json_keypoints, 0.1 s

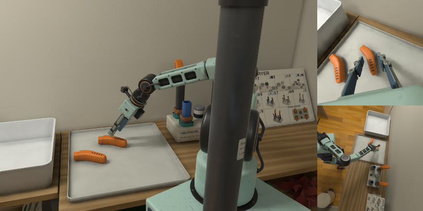R 687 -45 81, 51 28 -81, 48 -88 0, 49. Base. Camera -317 415 608, 77 -52 -35, -56 -83 1
{"arm": {"points": [626.4, -79.0, 179.1, 671.0, -15.1, 81.6, 704.0, -75.7, 81.4]}, "base": [0.0, 0.0, 0.000]}

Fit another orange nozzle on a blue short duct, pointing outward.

{"arm": {"points": [625.3, -76.5, 161.6, 669.5, -13.4, 63.4, 702.5, -74.0, 63.5]}, "base": [-0.1, 0.2, 0.000]}
